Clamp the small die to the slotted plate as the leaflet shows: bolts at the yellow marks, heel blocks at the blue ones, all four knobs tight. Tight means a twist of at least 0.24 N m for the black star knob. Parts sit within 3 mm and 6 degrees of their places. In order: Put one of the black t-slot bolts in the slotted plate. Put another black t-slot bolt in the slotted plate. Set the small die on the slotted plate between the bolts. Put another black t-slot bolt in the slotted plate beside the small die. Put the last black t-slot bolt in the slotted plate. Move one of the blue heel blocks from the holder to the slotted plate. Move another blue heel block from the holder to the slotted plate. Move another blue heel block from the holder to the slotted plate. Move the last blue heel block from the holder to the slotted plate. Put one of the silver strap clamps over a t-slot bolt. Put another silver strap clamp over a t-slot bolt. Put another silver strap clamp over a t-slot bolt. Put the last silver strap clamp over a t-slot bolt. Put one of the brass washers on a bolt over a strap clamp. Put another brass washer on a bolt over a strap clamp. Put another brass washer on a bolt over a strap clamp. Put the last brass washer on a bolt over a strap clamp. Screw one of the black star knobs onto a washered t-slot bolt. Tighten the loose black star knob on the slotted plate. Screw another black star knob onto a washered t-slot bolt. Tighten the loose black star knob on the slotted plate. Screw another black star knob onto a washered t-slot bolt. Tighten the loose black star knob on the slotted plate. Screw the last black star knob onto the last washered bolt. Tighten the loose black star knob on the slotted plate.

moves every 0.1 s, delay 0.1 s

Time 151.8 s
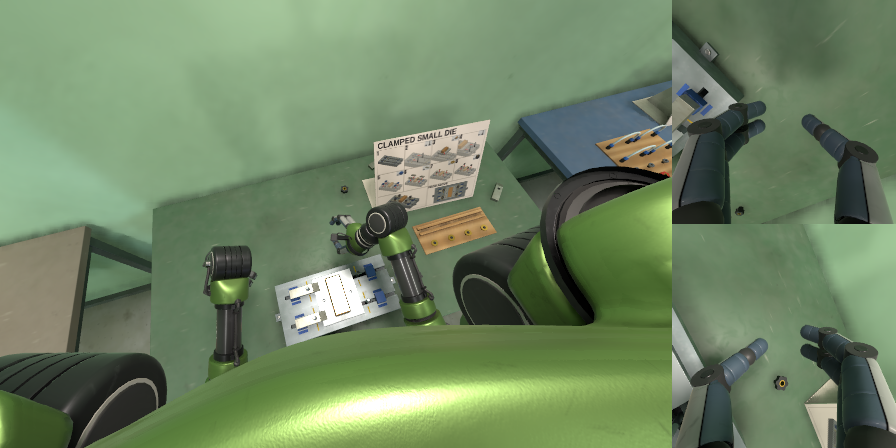C564 R499674329451571551517450585035t500473645i512526647m488526646e557652239 L427682295500600500410501543040t500529646i512472647m488472647e442651206

R513504567471541501500
R507508573478532497500
R498511575485523495500
R489514574490520495500
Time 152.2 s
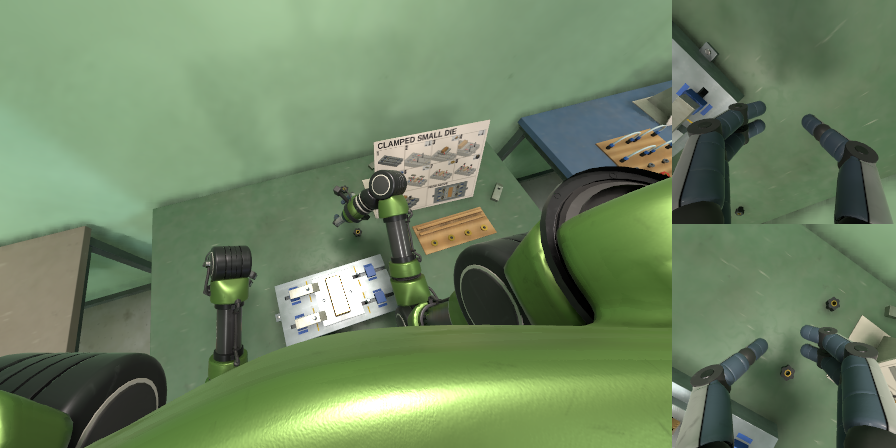C564 R504677351472587541562484577035t500473645i512526647m488526646e549655262 L427682295500600500410501543040t500529646i512472647m488472647e442651205

R480517571500528499500
R476520568511539502500
R480523565520549502500
R488523563524554500500
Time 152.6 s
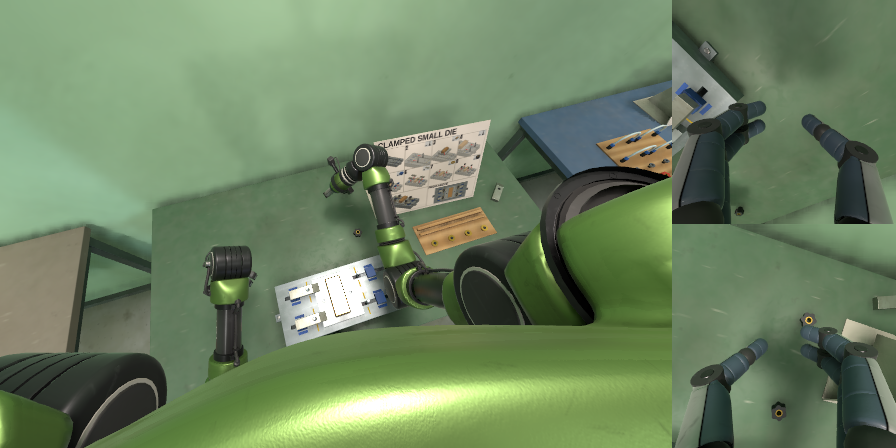C564 R499683377488589543584486553035t500473645i512526647m488526646e543652281 L427682295500600499410501543040t500529646i512472647m488472647e442651204

R500522559524553497500
R510521555522549495500
R521520549519544493500
R530518544516540492500
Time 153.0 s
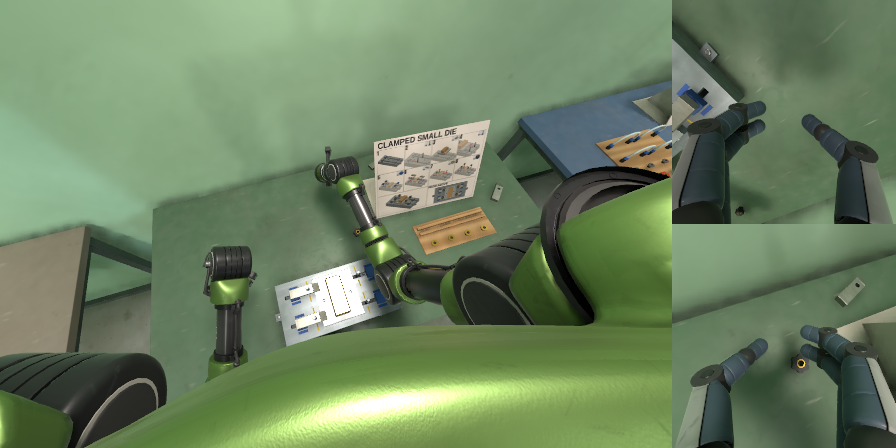C564 R499691400526576560597478487035t500473645i512526647m488526646e538651286 L427682295500600500410501543040t500529646i512472647m488472647e442651205

R538516537513536492500
R544514532511531493500
R545513525508524494500
R544511519505516496500
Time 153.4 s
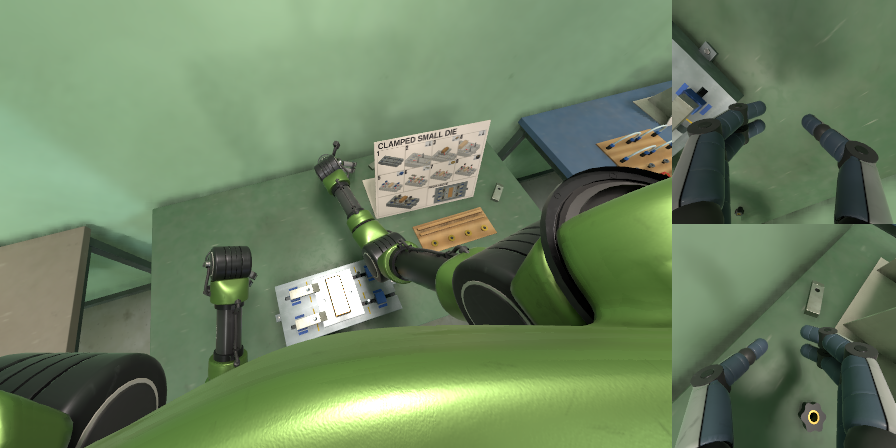C564 R512697414558563551578475442035t500473645i512526647m488526646e531645298 L427682295501600499410501543040t500529646i512472647m488472647e443650205

R541510513502508497500
R539509509
R534508507
R529506505
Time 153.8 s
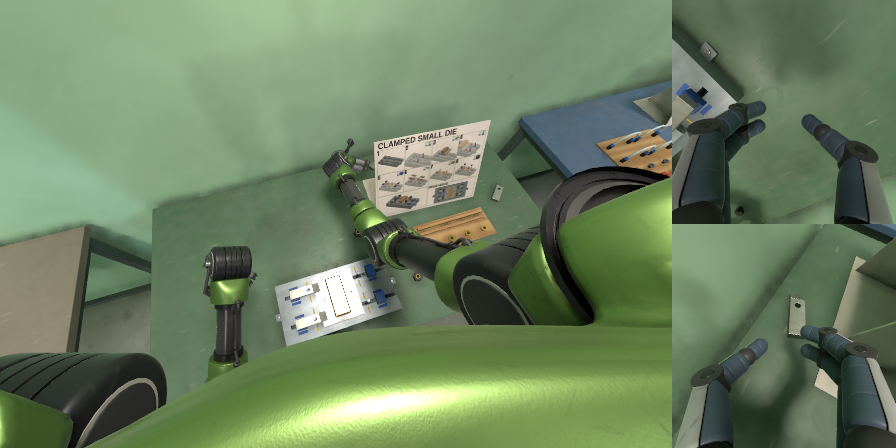C564 R527701420568559544567475430035t500473645i512526647m488526646e532641305 L427682295501600499410501543040t500529646i512472647m488472647e443650205

R519504503
hold
hold
R500499499
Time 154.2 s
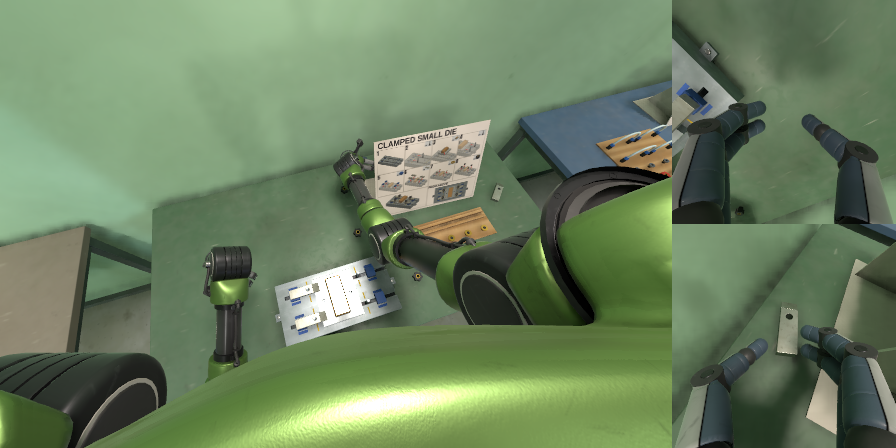C564 R535703422568559544567475431035t500473645i512526647m488526646e534642306 L427682295501600499410501543040t500529646i512472647m488472647e442650205

hold
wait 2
R505503500501501500500
R509506502501503501500
R512509503
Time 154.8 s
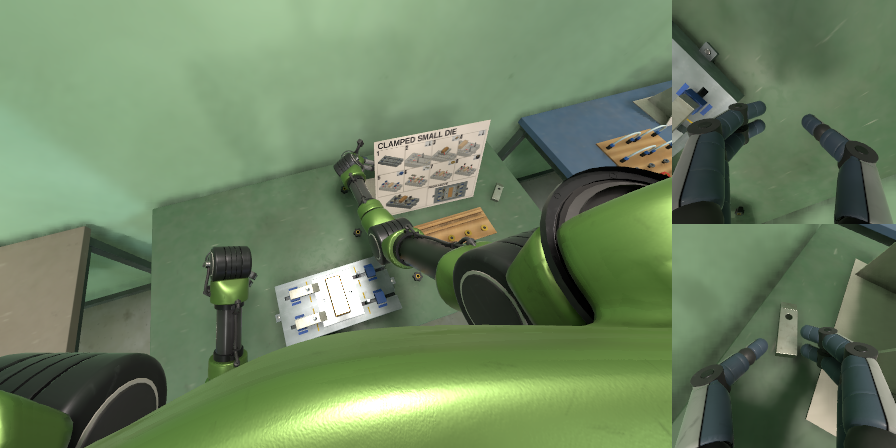C564 R536704422568558544567475430035t500473645i512526647m488526646e535642306 L427682295501600499410501543040t500529646i512472647m488472647e442650205

R511510503500502501500
R509510501500501500500
R506509501
R503506499
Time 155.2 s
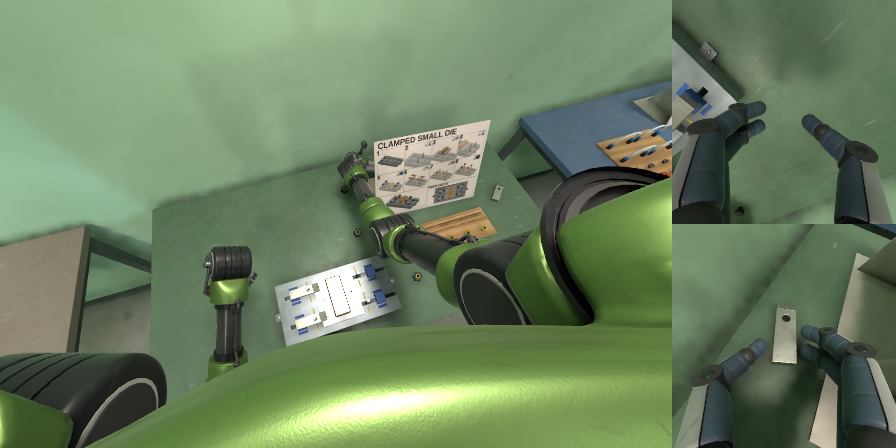C564 R539708423569559542565475428035t500473645i512526647m488526646e535640309 L427682295501600499410501543040t500529646i512472647m488472647e442650205

hold
hold
Rt500503500i500495499m500496500
Rt500511500i500488499m500489500
Rt500507498i500493498m500495499
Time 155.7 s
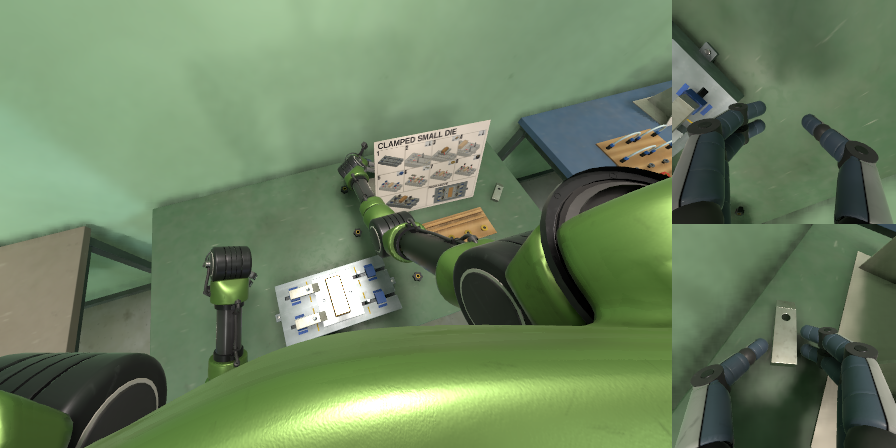C564 R540709423569559543565476428034t500474645i512526647m488525646e535639310 L427682295501600499410501543040t500529646i512472647m488472647e442650205

R500500499t500518493i500486495m500486495
Rt500526487i500481492m500479491
Rt500518493i500487496m500483494
Rt500508498i500498501m500485496
